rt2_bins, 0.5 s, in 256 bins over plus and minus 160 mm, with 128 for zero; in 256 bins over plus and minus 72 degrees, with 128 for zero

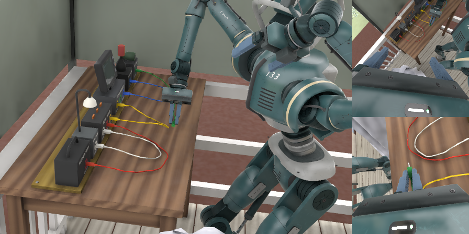R 341 -220 898, 23 60 -76, 93 -36 0, 11. L 307 297 1341, 38 -63 -67, -91 -13 -39, 110. Base. Camera 809 1300 1747, -26 -85 -46, -96 26 7

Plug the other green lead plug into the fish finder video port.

0 147 62 141 129 128 73 254 128 128 128 128 128 128 0 128 128 128
